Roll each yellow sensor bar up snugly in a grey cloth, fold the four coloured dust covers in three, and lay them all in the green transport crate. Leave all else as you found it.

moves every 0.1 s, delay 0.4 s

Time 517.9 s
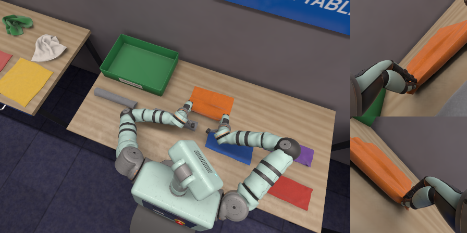C570 R571772340510597524538474589000t512532606i515543606m503543606e610690282 L522772361510596525463526411000t513467604i522461605m503458605e436751339

R501491499494500503500 L500490496494500502500
R502486500491499504500 L500485497491500504500
R503483502489499504500 L501482500488501505500
R504480507488500505500 L503479506488500505500
R505477511488500505500 L504478511488500505500
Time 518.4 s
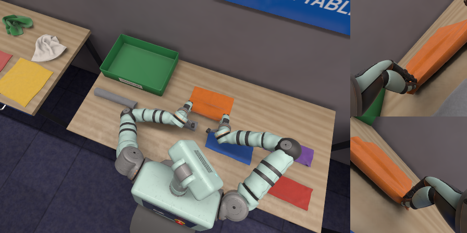C570 R571770340508598520538479590000t512532606i515543606m503543606e611688280 L522770360508598520462522410000t513467604i522461605m503458605e437750340

R506477514488500505500 L506478515488500505500
R507480517488500505500 L506479517489500505500
R507482519489500504500 L507481518489500504500
R508484519490500504500 L508483519490500504500
R509486520490500504500 L508486521491500504500
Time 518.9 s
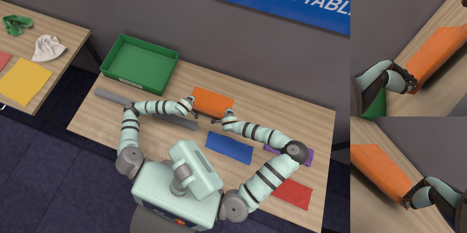C570 R573760344499600497539503592000t512532605i515543606m503542606e610679276 L524760363499600497461497408000t513467604i522461605m503458605e444740346

R509489521491500504500 L508489522491500504500
R509494521491500503500 L508494522491500504500
R509498521492500503500 L509498522492500503500
R509502521493500503500 L508502522493500503500
R509505520493500503500 L508505521494500503500
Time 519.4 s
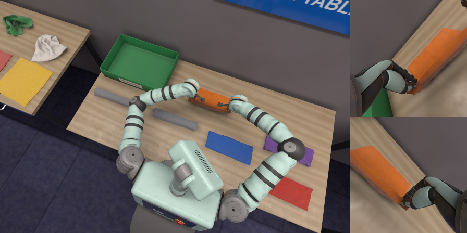C570 R577753355490597478537525589000t512532605i515543606m503542606e606680281 L528753374490597477462475411000t513467604i522461605m503458605e454730349

R507505516495500502500 L506505517496500502500
R505505511497500501500 L504504512497500501500
L501502505
R500500500
hold
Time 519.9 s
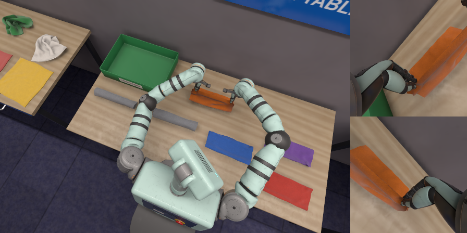C570 R582754366484592464535540585000t512532605i515544606m503542606e600690291 L533754385485592463464460416000t513467604i522461605m503458605e467725348

L499499499
hold
hold
R500498498
hold
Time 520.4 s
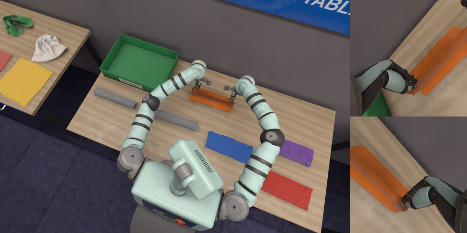C570 R583755368484591463535541584000t512532605i515544606m503542606e598692292 L534755387484591462464459416000t513467604i522461605m503458605e469725348

hold
hold
hold
hold
hold
R501501501 L500501502
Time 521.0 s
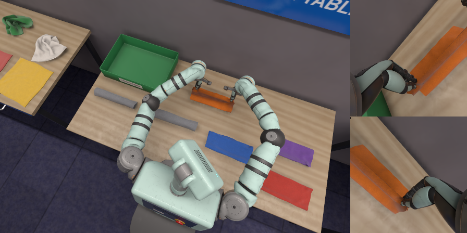C570 R583755368484591463535541584000t512532605i515544606m503542606e598692292 L534755387484591462464459416000t513467604i522461605m503458605e469725348

R503504504 L502504505
R504508508 L504508509501500500500
R505512510501500499500 L504511511502499500500
R505514510 L504513511
R505514509501500499500 L504514511502500500500
R505514509502500499500 L504515510
R504515509502500499500 L503515509502500499500
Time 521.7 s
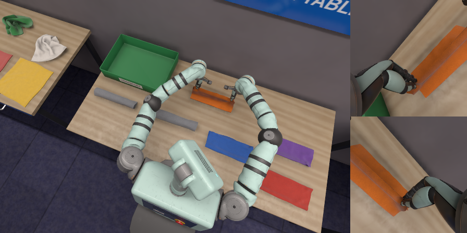C570 R584758370484591463535541584000t512532605i515544606m503542606e597695294 L535758390484591463464459416000t513467604i522461605m503458605e472725347

R503516507502500499500 L502516507502500499500
R503517505502500499500 L502517505502500499500
R502514502502500499500 L501514503503500499500
R500509500502500499500 L500509501
R500504499 L498504499
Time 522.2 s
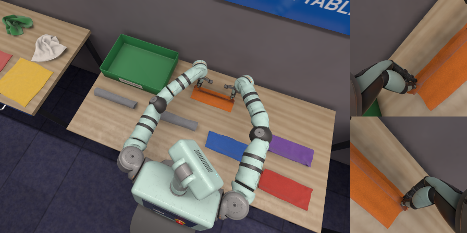C570 R587766377485592464536539585000t512532605i515544606m503542606e591704299 L538766396485592464465461415000t513467604i522461605m503458605e479725345

L498500498
hold
hold
R500500498502500499500 L499500498502500499500
R500502499504500498500e501497499 L499501499504501498500
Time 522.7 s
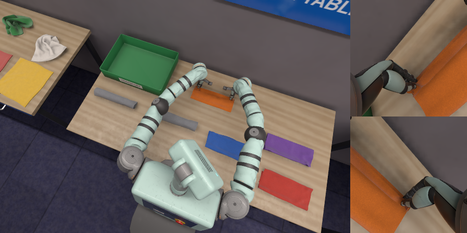C570 R588774379486593467536536586000t512532605i515544606m503542606e589710300 L539774399486593467464464414000t513467604i522461605m503458605e481727343

R500502499505500498500 L499501500504501498500
R500501499504500498500 L499501500504500498500
R500500498502500499500
hold
R500498498
